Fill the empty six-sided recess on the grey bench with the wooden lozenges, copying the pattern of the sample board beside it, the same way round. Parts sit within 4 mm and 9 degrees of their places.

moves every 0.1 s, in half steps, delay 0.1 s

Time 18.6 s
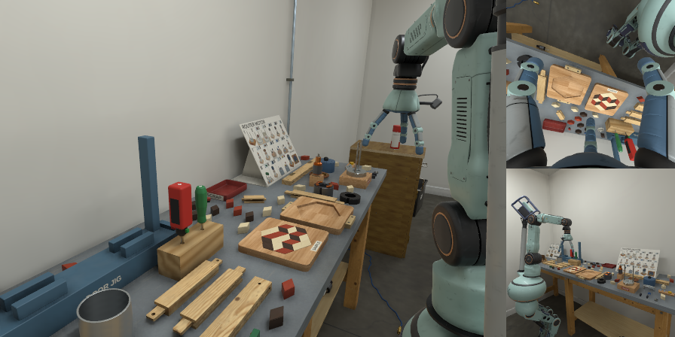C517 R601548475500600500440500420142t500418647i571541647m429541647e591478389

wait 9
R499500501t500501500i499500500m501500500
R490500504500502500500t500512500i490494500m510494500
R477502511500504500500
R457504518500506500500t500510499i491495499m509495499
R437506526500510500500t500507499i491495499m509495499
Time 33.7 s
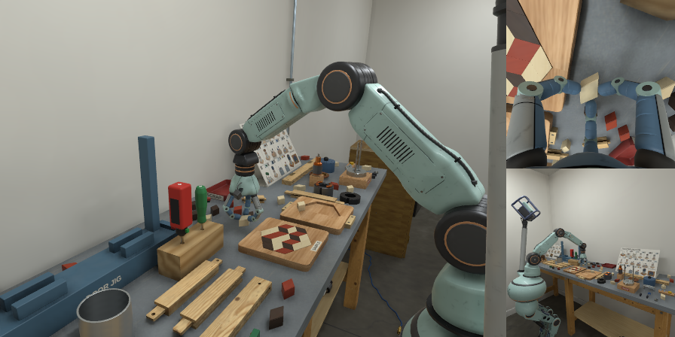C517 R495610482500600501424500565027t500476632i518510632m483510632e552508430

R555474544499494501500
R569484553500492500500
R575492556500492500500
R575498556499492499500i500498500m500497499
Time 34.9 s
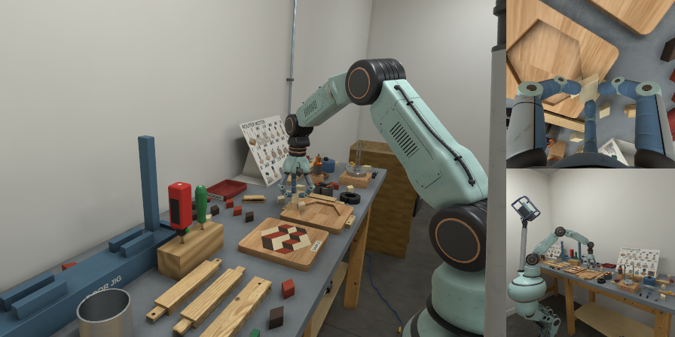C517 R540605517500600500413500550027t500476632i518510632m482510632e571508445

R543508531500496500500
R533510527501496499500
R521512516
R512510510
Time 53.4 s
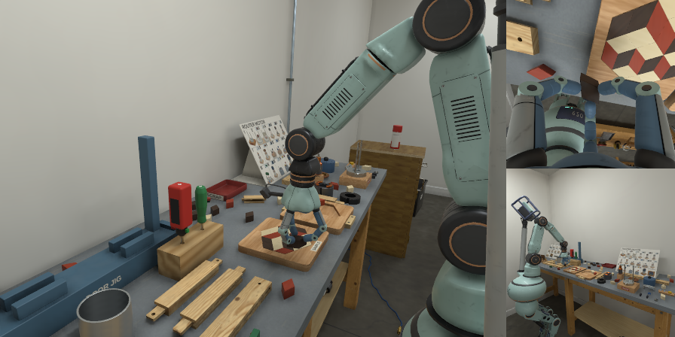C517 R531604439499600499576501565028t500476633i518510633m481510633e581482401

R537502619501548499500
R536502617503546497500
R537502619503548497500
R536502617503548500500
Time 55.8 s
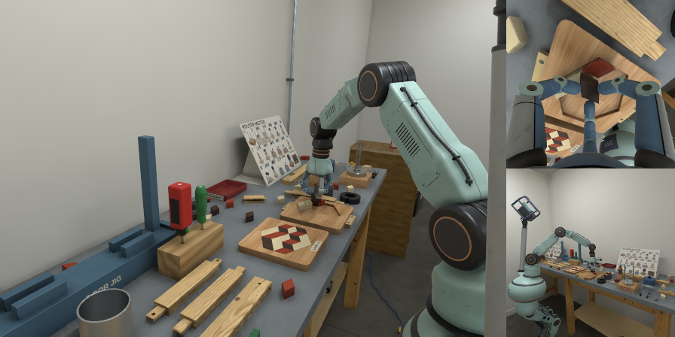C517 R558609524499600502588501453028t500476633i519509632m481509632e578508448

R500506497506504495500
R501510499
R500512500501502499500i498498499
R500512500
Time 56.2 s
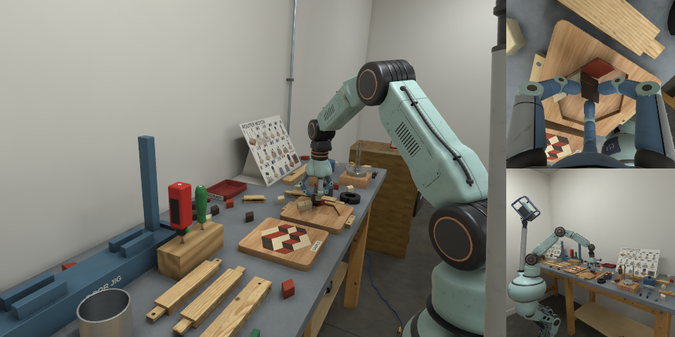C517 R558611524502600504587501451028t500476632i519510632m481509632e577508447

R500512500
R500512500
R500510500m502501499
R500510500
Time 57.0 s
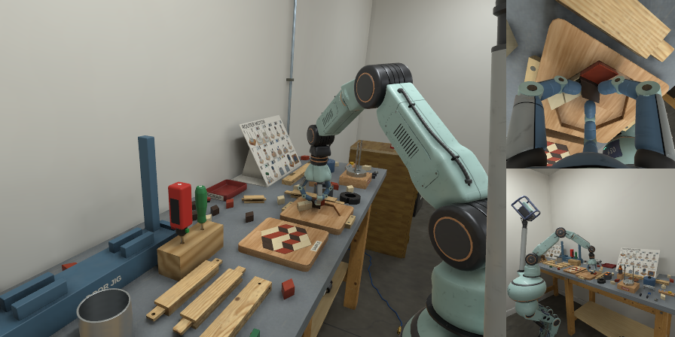C517 R558615524502600505587501451028t500476632i519510633m482510632e576510449

hold
R500502500
Rt500501500i499499500m501500500
Rt500499500i501500500m499500500
Rt500497500i502501500m498501500
R500494500t500495500i504503500m496503500
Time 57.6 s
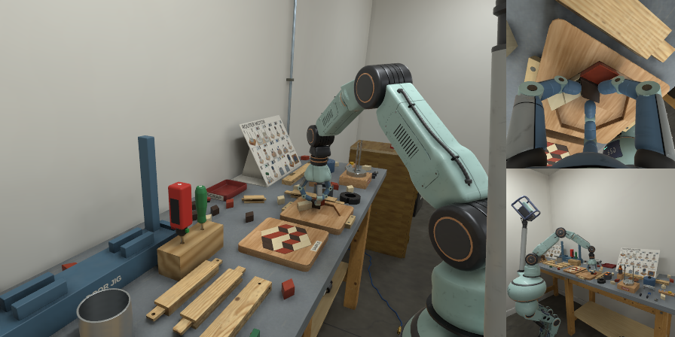C517 R558615524502600505587501451030t500475632i520510633m481510632e576510449

R500488497t500493500i507505500m493505500
R498480489500496500500t500496500
R494478476499492499500
R486478456499488499500
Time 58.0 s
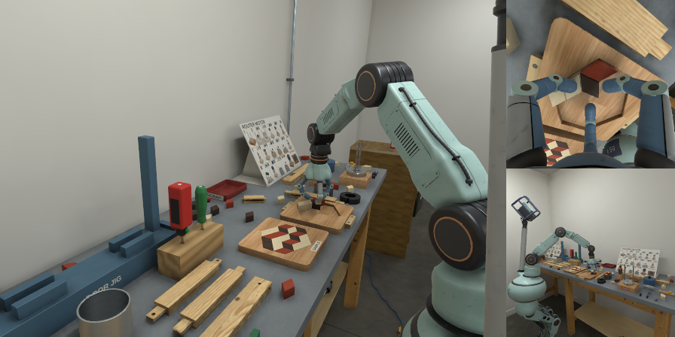C517 R557612523502600505588501452043t500469632i526514633m475514632e576507446

R478482433500482500500
R473486413499474501500
R469492400497470500500
R468496396499470499500
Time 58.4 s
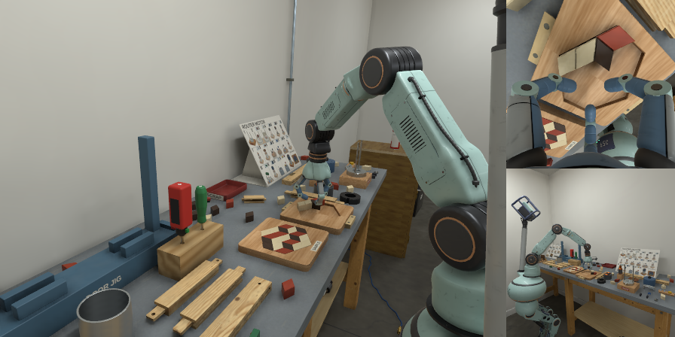C517 R553609507501600505594500467045t500469632i527515633m474515632e575497434

R468500396499470499500
R468500396497470500500
R467498394496470498500
R468498396496470498500
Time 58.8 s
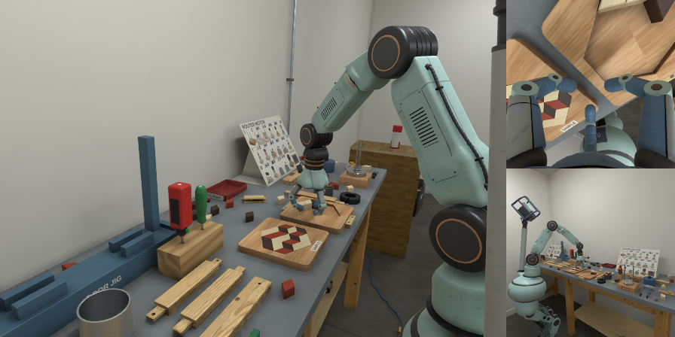C517 R545608484501600505599499489045t500469632i527515633m474515632e575490420

R468500396497470500500
R468500396496470501500
R467500394496470501500
R467500394497470500500
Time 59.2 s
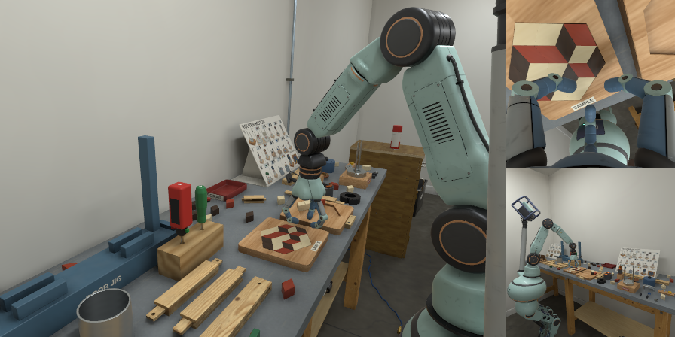C517 R539608461501600504599499512045t500469632i527515633m474515632e577485409

R467500394497470500500
R466498397496470501500
R466498397496470501500
R466500397497470500500
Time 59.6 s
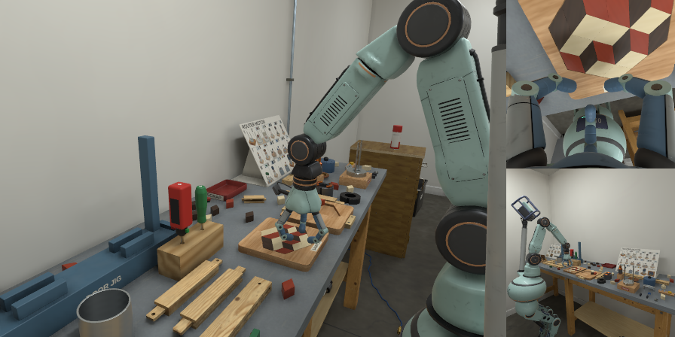C517 R531608438500600503594499535045t500469632i527515633m474515632e579482401

R466502397496472498500
R470506407494474500500
R474510420496478501500
R481516439496482501500
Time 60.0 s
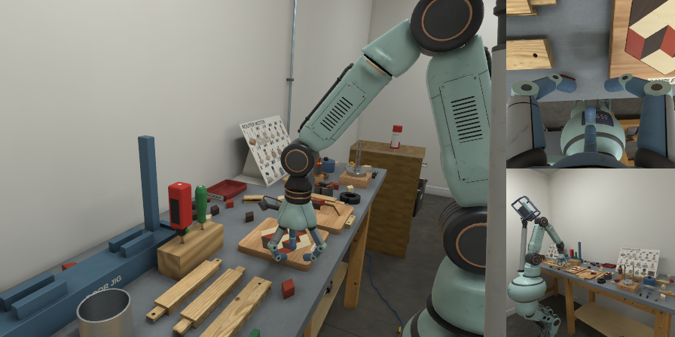C517 R525609417501600502585499553045t500469632i527515633m474515632e579482397

R484524454497486500500
R488526470497492500500
R492526483
R497520491
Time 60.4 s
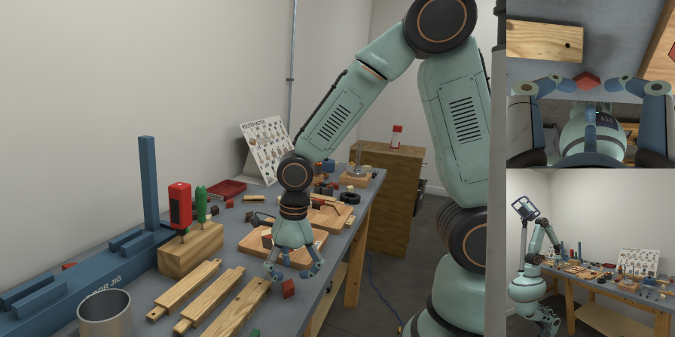C517 R522614408501600501580499561045t500469632i527515633m474515632e573483397

R499512496
R499506499
R500502500
hold
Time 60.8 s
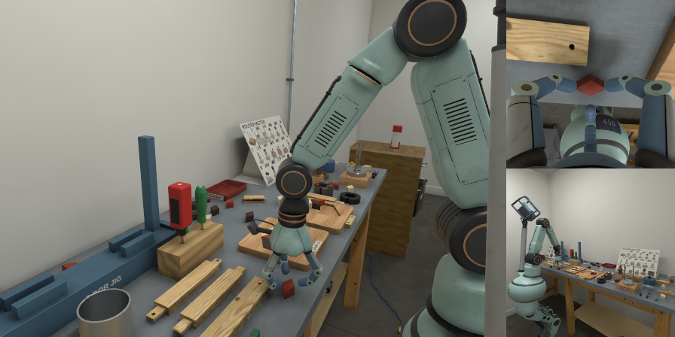C517 R522617407501600500580499560045t500469632i527515633m474515632e572484398

hold
R499510501t500503500i495498499m504498500
R500520503
R500516503t500505500i495498499m504498500
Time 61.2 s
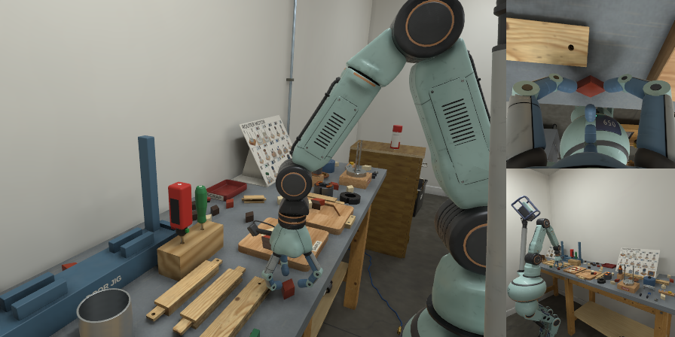C517 R522619407501600500580500560038t500472632i523513632m477513632e570485398

Rt500505500i496498500m504498500
R500500500500500503500t500504500i496498500m504498500
Rt500503500i496498500m504498500
Rt500503500i496498500m504498500
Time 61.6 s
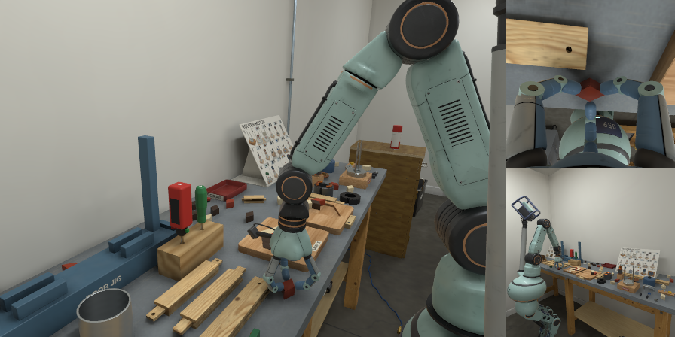C517 R522619407499600500580501560029t500477632i519511632m481511632e570485399

Rt500503500i496498500m504498500
Rt500500499i498499499m502499499
Rt500501498i497498497m503498497
hold
R500500500i497499498
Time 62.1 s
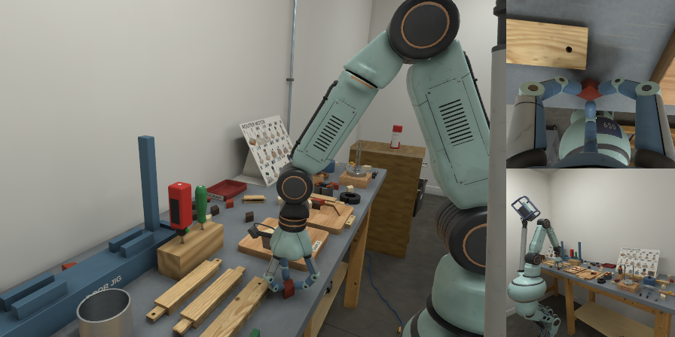C517 R522619407499600500580500560028t500477632i518510632m481511632e570485399

R500488500i498500499m503499499
R500474503500502500500t500501500
R503460509500504500500
R506450521500506500500
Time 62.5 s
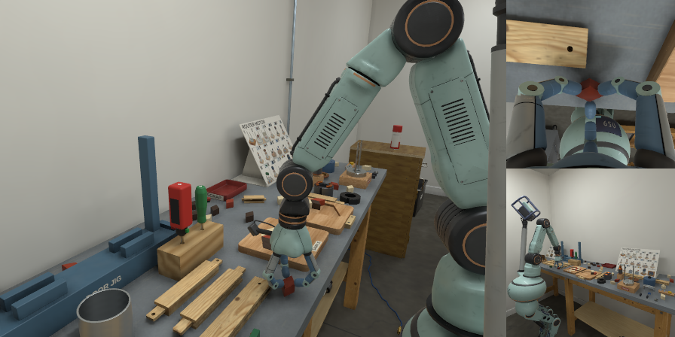C517 R522616408499600500580500560028t500477632i518510632m481511632e574483398

R511452541501512499500
R518460563501518499500
R524474584499524499500
R531484603499530499500m504498498
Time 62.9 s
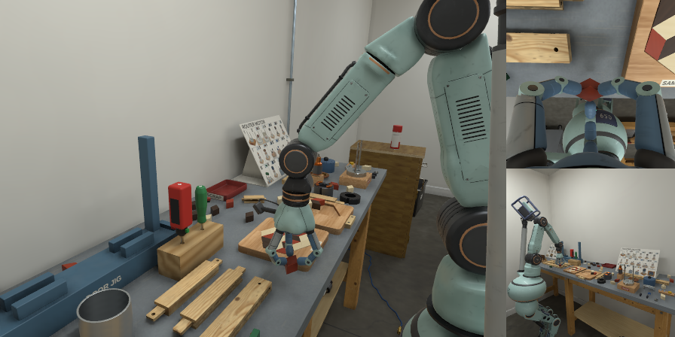C517 R526605421499600500587501548028t500477632i518510632m481511633e582481397

R535492613501534499500t500501499i497500499
R535498613503534500500
R535500613501532499500
R535502616503532497500
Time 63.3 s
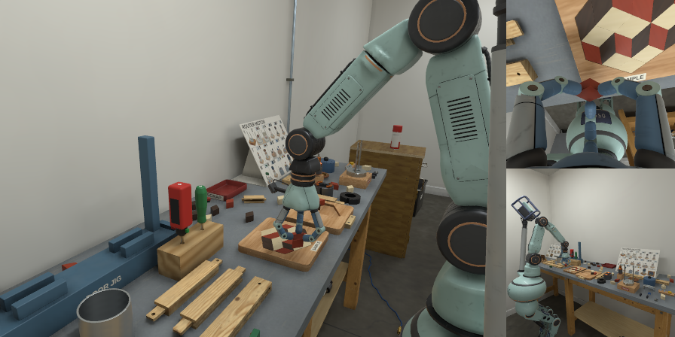C517 R532604442499600499596501528028t500477632i518510632m481511633e580482403

R533502614503534497500
R533502614503534497500
R535502616503534500500
R535502613503532500500
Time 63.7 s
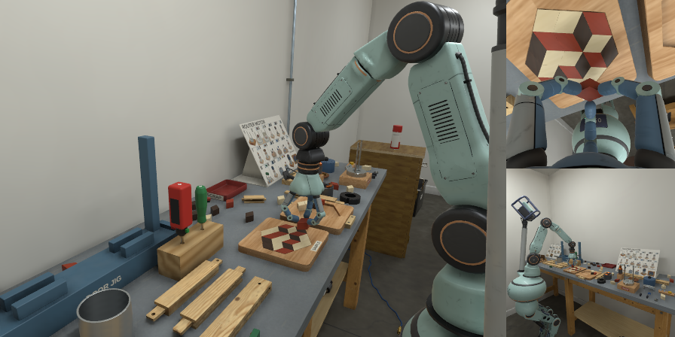C517 R540604467500600500600500504028t500477632i518510632m481511633e577487414

R533502611503532497500
R533502611501534499500
R533502614503534500500
R533504611503532500500
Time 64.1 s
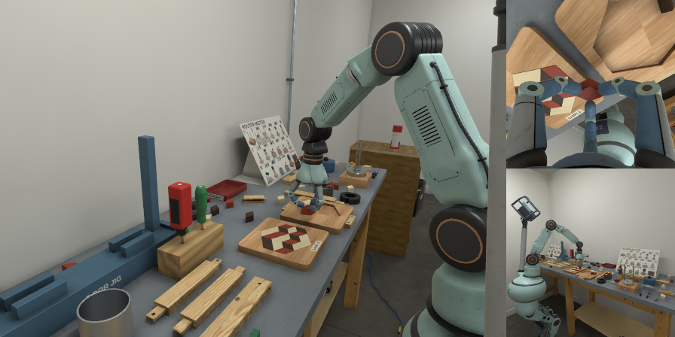C517 R547604492500600500598500479028t500477632i518510632m481511633e576494428

R529506599501528499500
R526508586501524499500
R519512567503520500500
R514514550503514500500
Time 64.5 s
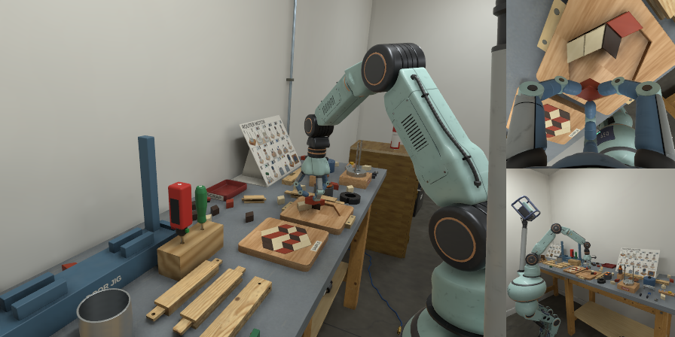C517 R553605512500600500591500460028t500477632i518510632m481511633e576502441

R509514533503508500500
R506514519501504499500
R503510509501502499500
R501508504
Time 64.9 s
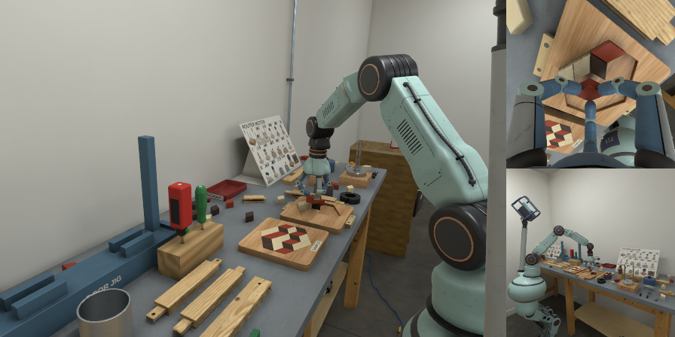C517 R555608519500600501589500454028t500477632i518510632m481511633e576505445

hold
hold
hold
hold
R499504501496500501500
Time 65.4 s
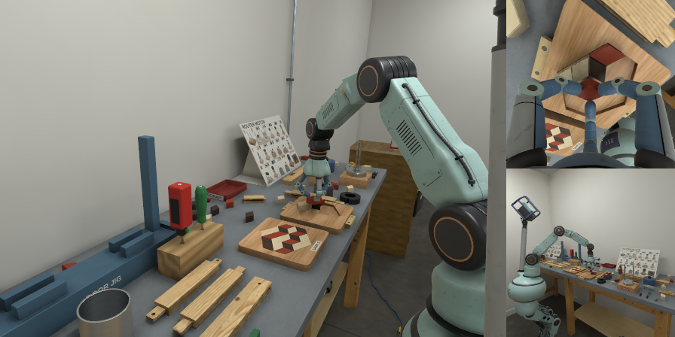C517 R555609519500600501589500454028t500477632i518510632m481511633e576506445

R499508501
R500510500
R500510500
R501510499
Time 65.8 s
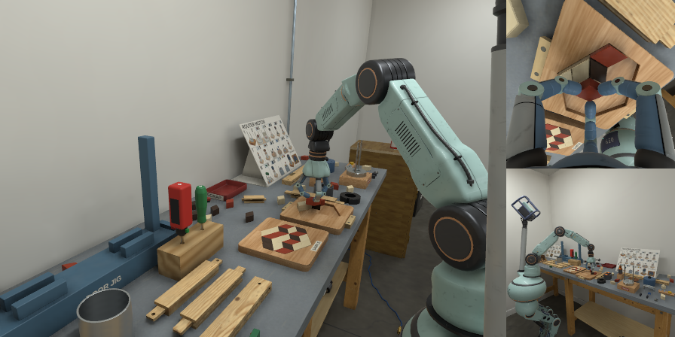C517 R555611519500600499589500454028t500477632i518510632m481511633e576507446

R500512500
R500512500
R500512500
R500510500
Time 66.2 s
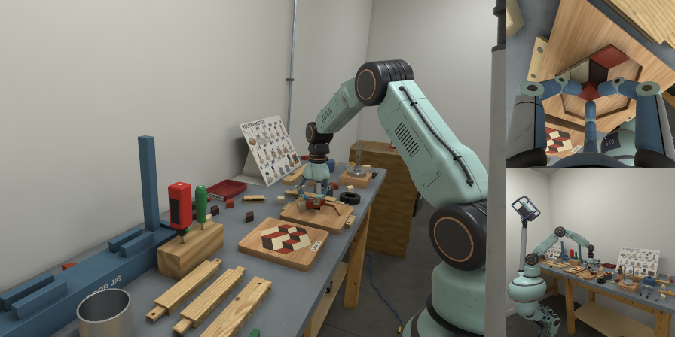C517 R555613519500600499589500454028t500477632i518510632m481511633e576508447

R499510501
hold
hold
R500500500
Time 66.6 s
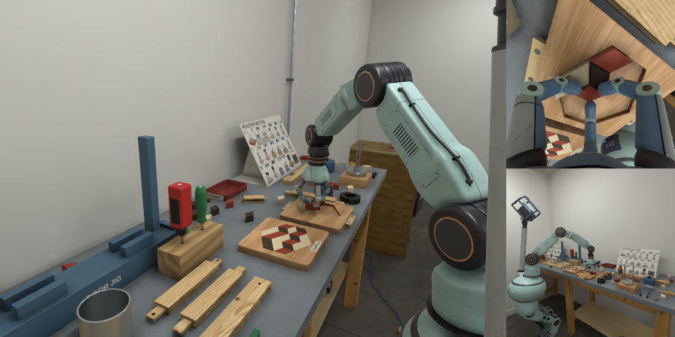C517 R555615519500600499589500454028t500477632i518510632m481511633e576509448

hold
Rt500501500i498501499m503498498
Rt500501500i499500500m501499499
R500502500t500499500i501501500m499501500
Rt500496500i503502500m497502500
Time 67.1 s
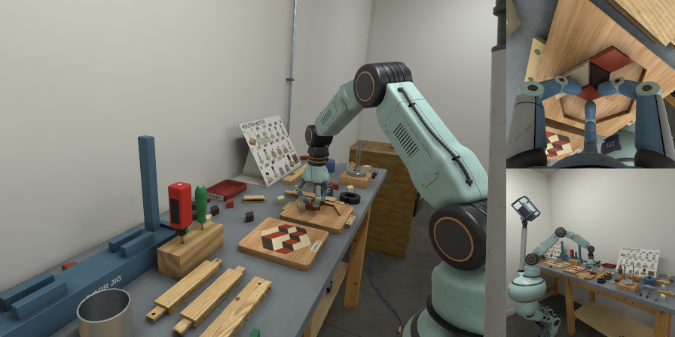C517 R555615519500600499589500454028t500477632i518510632m481511632e576509448

R500500500t500494500i505503500m495503500
R500494500t500491500i507504500m494504500
R500486500t500494500
R500470500t500499500
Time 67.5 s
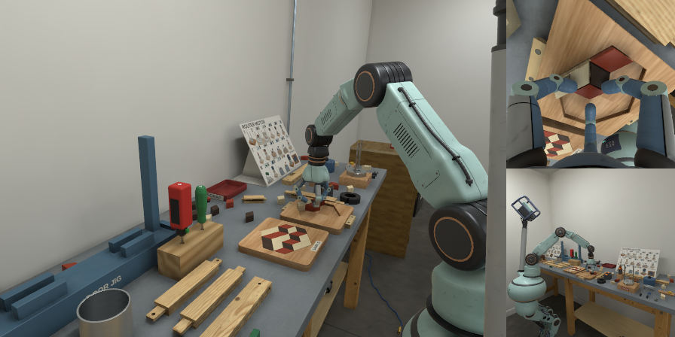C517 R555614519500600499589500454044t500468632i525514632m475514633e576508447

R500456500
R500450500
R500452500
R500462500501500499500
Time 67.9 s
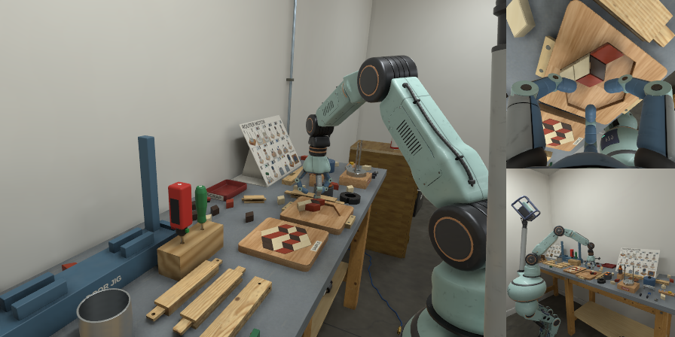C517 R555604519500600499589500454044t500469632i526515632m474515633e577505444

R499470501
R499480501500500500500
R500490500
hold
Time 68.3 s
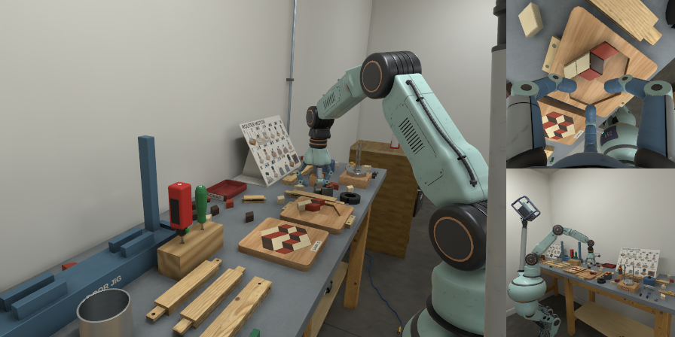C517 R555599519500600500589500454044t500469632i526515632m474515633e577503442

R500500500
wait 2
B500502501
B501506502
B502512505
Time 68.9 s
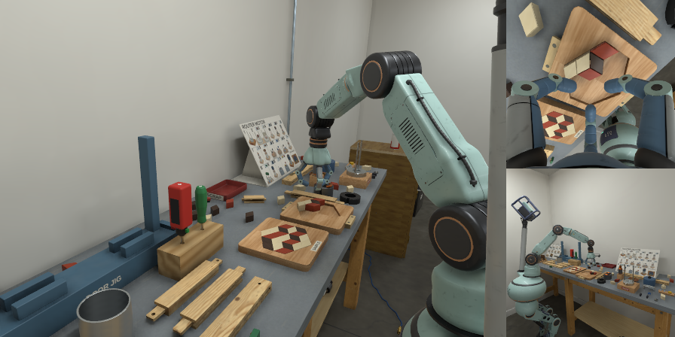C517 R554599519500600500589500454044t500469632i526515632m474515633e576503442

B504519508
B504525510
B505530512
B505532513
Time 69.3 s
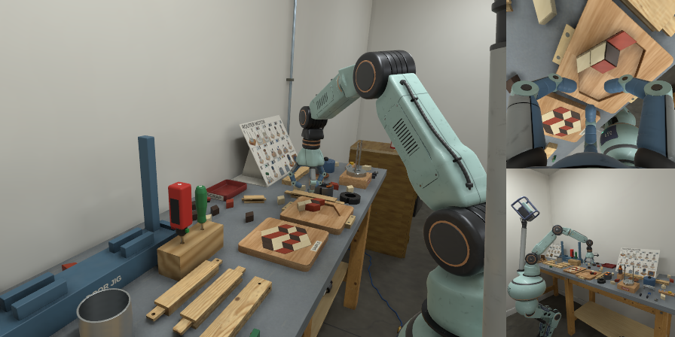C517 R544599511500600500590500457044t500469632i526515632m474515633e567503434

B506533514
B506534514
B505534513
B505531512
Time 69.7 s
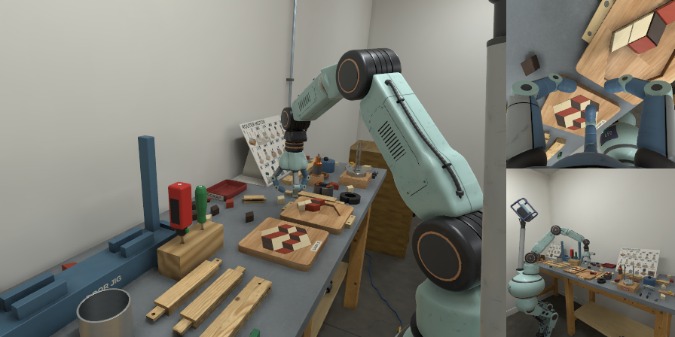C517 R528599499500600500592500460044t500469632i526515632m474515633e555503422

B505527511
B504522509
B503516507
B501510505
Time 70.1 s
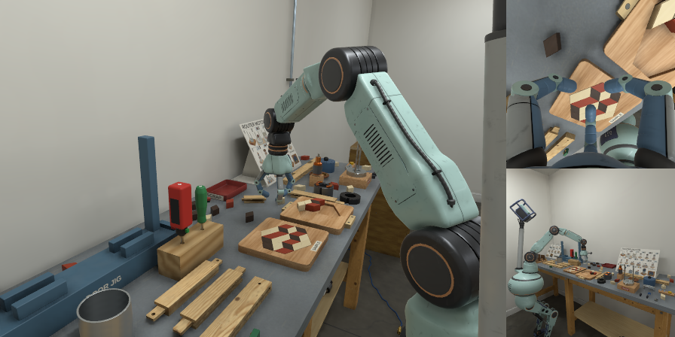C517 R517599489500600500593500463044t500469632i526515632m474515633e546503414

B501505502
B506506503
B516513508
B525522514
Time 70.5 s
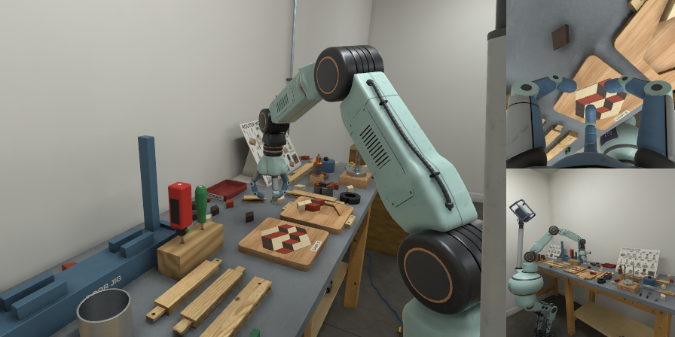C517 R513599486500600500593500464044t500470632i526515632m474515633e541503412

B530527517
B531528517
B527524514
B520518510
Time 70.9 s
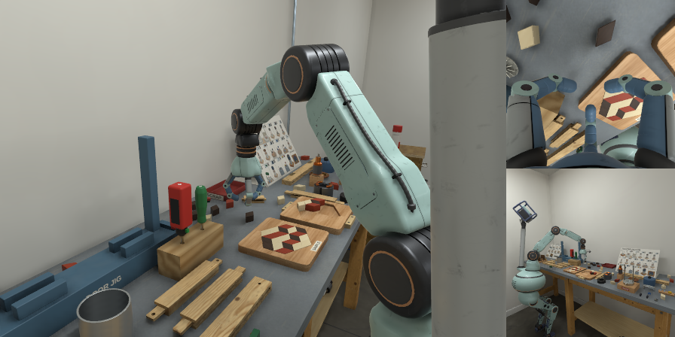C517 R489599480500600500595500469045t500470632i526515632m474515633e522503408

B510509506
hold
hold
hold
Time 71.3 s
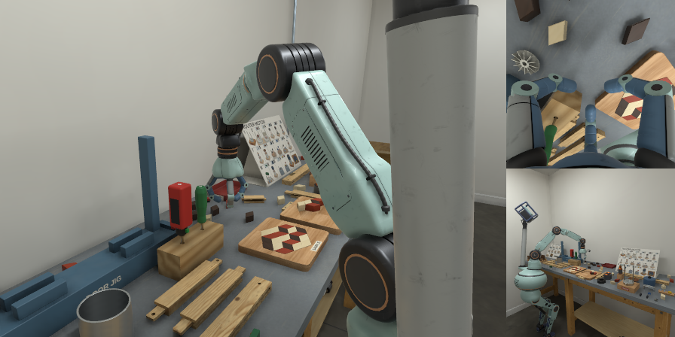C517 R482599478500600500596500470045t500470632i526515632m474515633e518503407

hold
hold
hold
R496500504500494500500
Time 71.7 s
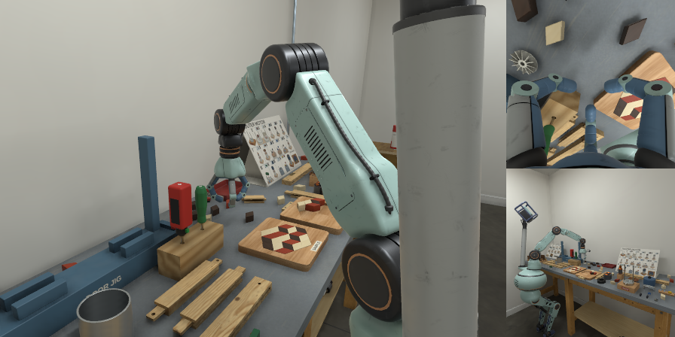C517 R483599478500600500595500470045t500470632i526515632m474515633e518503407

R488500508500488500500
R481504515500478500500
R474508522500468500500
R465516527500458500500
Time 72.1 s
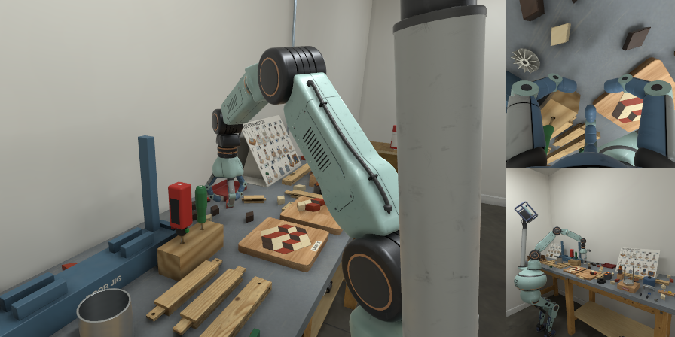C517 R479600481500600500599500486045t500470632i526515632m474515633e516507409

R459524530500452500500
R457532533500450500500
R458538531499450501500
R462540530500456503500
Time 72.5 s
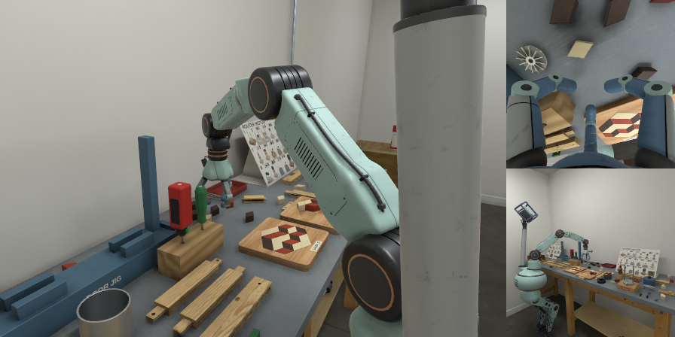C517 R471605487501600500598499519045t500470632i526515632m474515633e510518417

R468538524501462501500
R475528518501470501500
R480520514501478501500
R487516509501486501500
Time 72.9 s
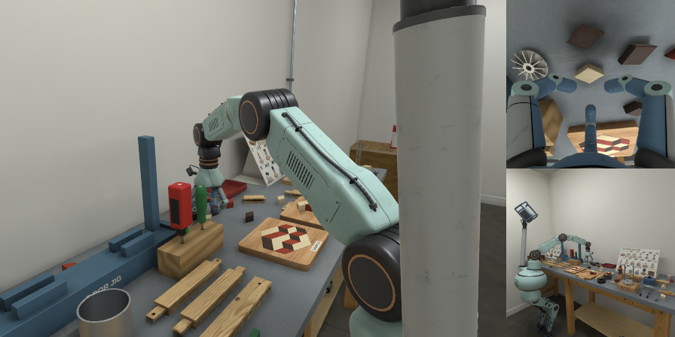C517 R464612492500600500590500544045t500470632i526515632m474515633e507527421

R494516505500494500500
R497512503500498500500
R499508501
hold
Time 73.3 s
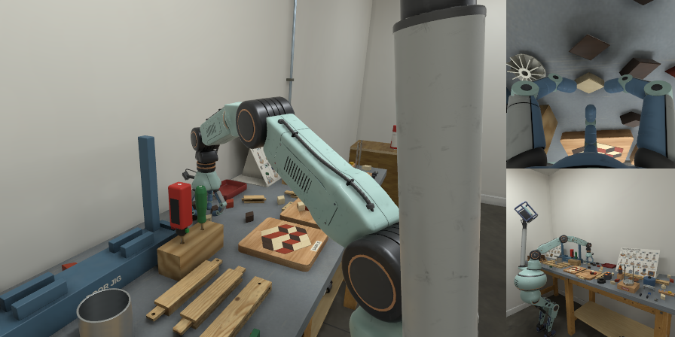C517 R463615493500600500588500548045t500470632i526515632m474515633e506529422

hold
hold
R497510500
R494520500
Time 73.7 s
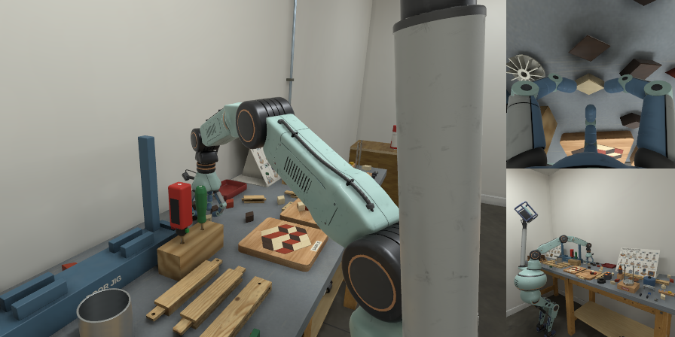C517 R462617493500600500588500548045t500470632i526515632m474515633e506530422

R496518501
R499510501
hold
hold
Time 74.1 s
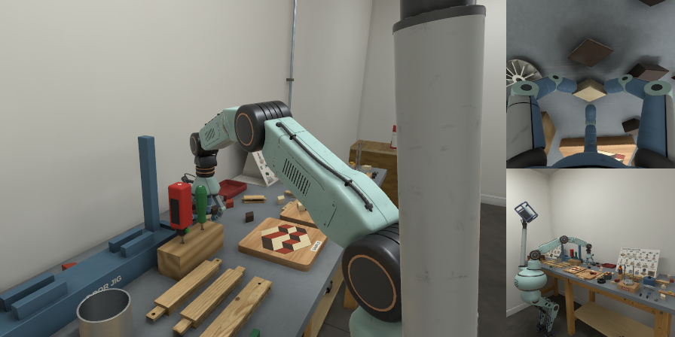C517 R462619493500600500588500548045t500470632i526515632m474515633e505531423

hold
Rt500503500i496498500m504497500
hold
Rt500503500m504498500
Rt500505500i496498500m504498500
Ri496498500m504498500
